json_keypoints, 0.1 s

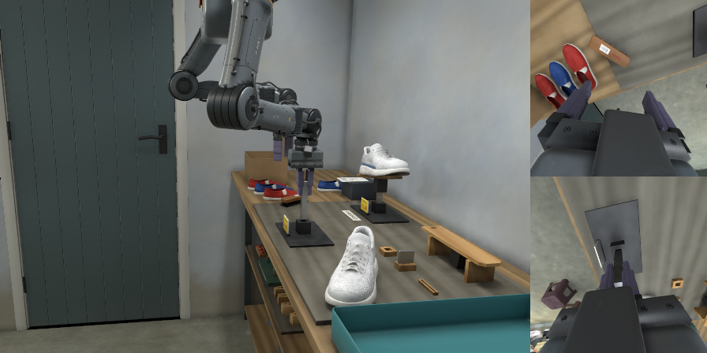R 204 -67 149, 0 0 -100, 100 0 0, 16. L 210 272 199, 0 0 -100, -55 -84 0, 94. Base. Camera -135 -1321 463, 17 96 -21, 99 -17 2
{"right": {"points": [203.5, -66.6, 268.9, 185.8, -66.7, 148.9, 221.5, -66.8, 148.9]}, "left": {"points": [210.2, 271.5, 319.4, 178.8, 223.9, 199.4, 241.0, 319.3, 199.4]}, "base": [0.0, 0.0, 0.000]}

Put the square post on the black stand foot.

{"right": {"points": [204.0, -67.4, 264.6, 194.1, -67.6, 144.6, 214.1, -67.6, 144.6]}, "left": {"points": [210.2, 271.5, 319.4, 178.8, 223.9, 199.4, 241.1, 319.3, 199.4]}, "base": [0.0, 0.1, 0.000]}
